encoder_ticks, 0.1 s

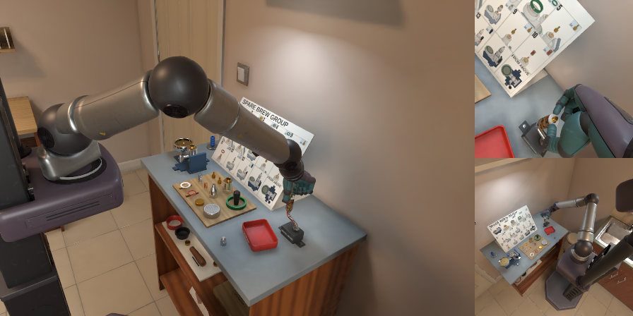R joints 62 63 46 86 -24 20 -41, 593 -232 130, 0 0 -100, 96 28 0, 9, tips 17 28 107, 18 62 108, 6 44 75, -10 40 66, -21 39 60. Torso joints 833. Base. Camera -29 -757 713, 53 69 -49, 81 -58 6
2757,2770,2568,3025,1781,2281,1585,9,17,28,107,18,62,108,6,44,75,-10,40,66,-21,39,60,833,0,0,2048

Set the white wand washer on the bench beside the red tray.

2757,2770,2568,3025,1780,2280,1585,6,17,31,107,18,61,108,6,43,74,-11,40,66,-21,39,60,833,0,0,2048
